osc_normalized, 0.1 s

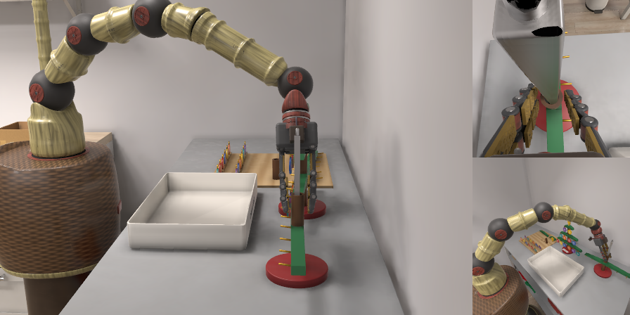R 675 -528 1006, -6 -50 -87, -99 17 -2, 40. Base. Camera 472 -1615 1410, 6 96 -26, 100 -7 -3

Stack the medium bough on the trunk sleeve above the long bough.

[0.008, 0.076, 0.064, 0.000, 0.000, 0.000, 0.40, 0.000, 0.000, 0.000]
